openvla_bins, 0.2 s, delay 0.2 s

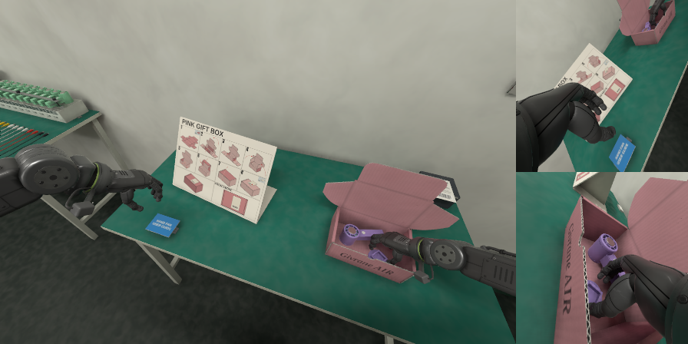R 395 262 647, 0 70 71, -52 -61 60, 45, tips 13 11 104, 20 68 105, 5 68 105, -9 33 54, -18 32 48. L -272 75 503, 0 70 71, -70 50 -50, 31, tips 13 -18 104, 17 -61 105, 3 -61 105, -10 -62 102, -23 -63 91. Base. Camera 682, 0 -70 -71

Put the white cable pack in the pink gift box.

124 103 104 128 128 128 141 128 128 128 128 128 128 128 128 128 128 128 128 128 128 128 128 128 128 128 128 128 97 128 128 128 128 128 128 128 128 128 128 128 128 128 128 128 128 128 128
